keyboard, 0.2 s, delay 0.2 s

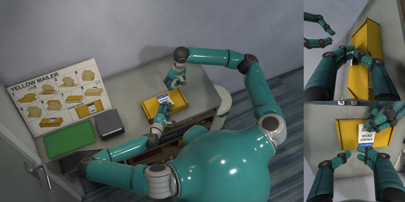R 59 1336 807, -12 99 -5, -90 -13 -41, 14, tips 0 -16 145, 12 15 146, -12 14 146. L 30 1402 724, 35 29 89, 18 91 -37, 0, tips 0 4 145, 12 -8 146, -12 -9 146. Base. Camera 2332, -3 88 47, 100 4 0

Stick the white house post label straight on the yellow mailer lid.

R> a14 f15 s7 l1
